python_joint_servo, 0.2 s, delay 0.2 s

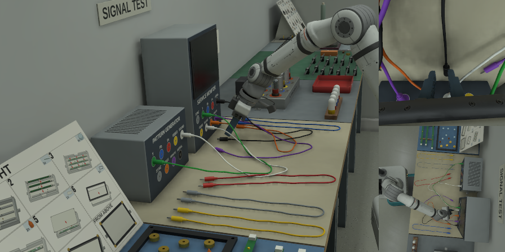R joints 35 27 98 32 33 -59, 614 -310 35, 51 0 -86, 0 100 0, 23. Torso joints 259. Camera 380 1316 631, 21 -92 -33, -98 -20 -7
arm.servo_j([0.613, 0.468, 1.715, 0.557, 0.584, -1.028])
arm.gripper.move(0.023)
torso.move(0.259)

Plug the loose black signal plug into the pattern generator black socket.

arm.servo_j([0.603, 0.473, 1.708, 0.552, 0.582, -1.015])
